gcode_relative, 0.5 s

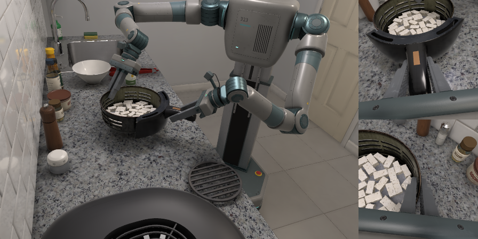R 633 -448 1016, 64 -13 -76, -21 -98 -1, 8. L 622 -152 1013, 11 -79 -61, -99 -14 1, 38. Camera 1441 198 1588, -77 -31 -55, -42 90 7

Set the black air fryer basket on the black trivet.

T1 G91 G1 X35.0 Y94.3 Z4.0 A0.0 B0.0 C0.0 S0.0
T2 G91 G1 X35.1 Y94.4 Z4.5 A0.0 B0.0 C0.0 S28.1
